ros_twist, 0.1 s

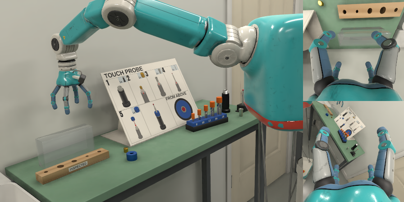R 377 -257 310, 16 97 -17, 97 -19 -14, 126, tips 0 -73 123, 72 0 123, 0 72 123, -72 0 123. L 210 768 186, 3 0 -100, -99 11 -3, 106, tips 0 60 123, 60 0 123, 0 -60 123, -59 0 123. Base. Camera -952 546 493, 97 -4 -26, -6 -100 -6

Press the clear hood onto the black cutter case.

right_twist: {linear: {x: 0.000, y: 0.000, z: 0.000}, angular: {x: 0.00, y: 0.00, z: 0.00}}
right_gripper: {position: 0.126}
right_thumb: {thumb_x: 0.000, thumb_y: 0.000, thumb_z: 0.000}
right_index: {index_x: 0.000, index_y: 0.000, index_z: 0.000}
right_middle: {middle_x: 0.000, middle_y: 0.000, middle_z: 0.000}
right_ring: {ring_x: 0.000, ring_y: 0.000, ring_z: 0.000}
left_twist: {linear: {x: -0.023, y: 0.111, z: -0.151}, angular: {x: -0.03, y: 0.04, z: 0.06}}
left_gripper: {position: 0.106}
left_thumb: {thumb_x: 0.000, thumb_y: 0.000, thumb_z: 0.000}
left_index: {index_x: 0.000, index_y: 0.000, index_z: 0.000}
left_middle: {middle_x: 0.000, middle_y: 0.000, middle_z: 0.000}
left_ring: {ring_x: 0.000, ring_y: 0.000, ring_z: 0.000}
cmd_vel: {linear: {x: 0.000, y: 0.000}, angular: {z: 0.00}}
